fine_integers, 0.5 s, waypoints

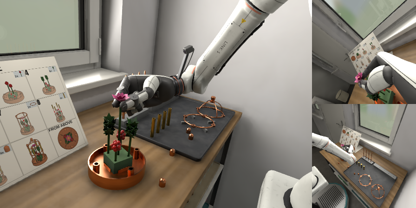R 552 70 202, -14 98 -17, 99 12 -10, 0, tips 22 52 176, 24 72 178, 9 64 89, -15 61 80, -31 59 72. Base. Camera 228 486 412, 44 -82 -36, -86 -50 11
55214,7012,20167,-12791,-13282,-9547,0,2154,5173,17605,2366,7236,17817,948,6369,8867,-1466,6096,7975,-3137,5949,7229,0,0,0

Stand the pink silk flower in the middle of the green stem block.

55107,6993,18135,-12772,-13271,-9585,34,2403,6479,17201,2551,5960,17334,950,6371,8858,-1498,6138,7950,-3076,5942,7222,6,-17,0
